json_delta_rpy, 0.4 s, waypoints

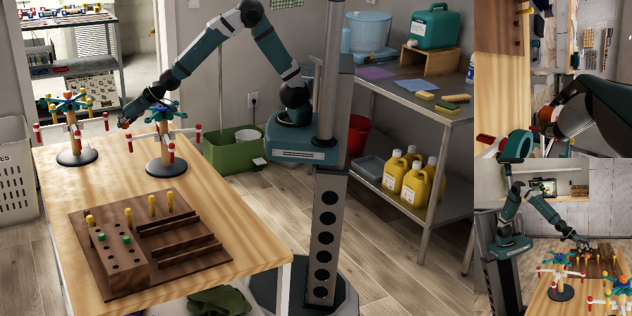R 654 186 245, 59 -32 -74, 50 87 2, 17, tips 16 24 124, 15 67 125, 7 44 63. Base. Camera -40 1785 978, 15 -88 -46, -98 -17 0

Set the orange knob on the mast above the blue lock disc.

{"arm": {"position": {"x": -66.2, "y": -83.5, "z": 48.2}, "rotation": {"roll": -0.2, "pitch": 0.6, "yaw": -6.1}, "grip": 0.02, "thumb": {"thumb_x": 0.4, "thumb_y": 7.0, "thumb_z": -1.2}, "index": {"index_x": 0.7, "index_y": -7.2, "index_z": -2.3}, "middle": {"middle_x": 0.0, "middle_y": 0.1, "middle_z": 0.0}}}
